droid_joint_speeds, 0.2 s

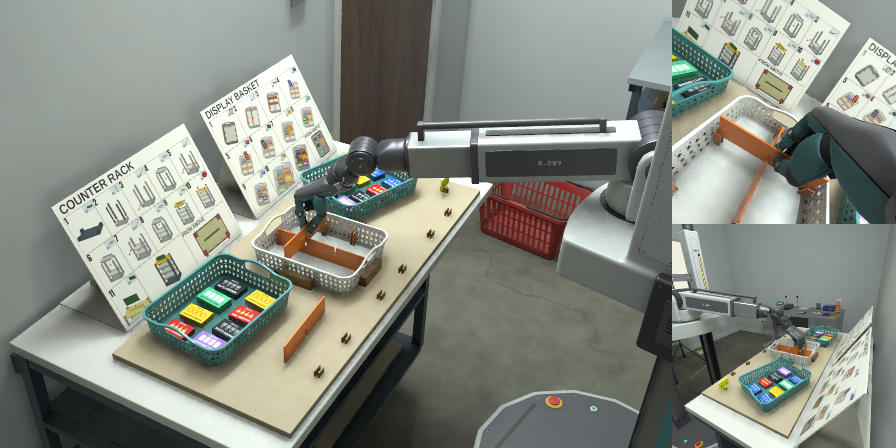R joints -30 82 113 -4 -43 23, 660 362 85, -3 17 -98, 98 21 1, 0, tips 15 40 122, 24 53 121, 6 53 123, -8 29 64, -17 31 56. Torso joints 704. Base. Camera -383 1494 1139, 53 -63 -56, -76 -65 1

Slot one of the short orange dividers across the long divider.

[0.00, -0.04, 0.003, 0.00, 0.04, 0.00, 0.99, 0.000, 0.000, 0.000, 0.000, 0.000, 0.000, 0.000, 0.000, 0.000, 0.000, 0.000, 0.000, 0.000, 0.000, 0.000, 0.000, 0.000, 0.000, 0.00]
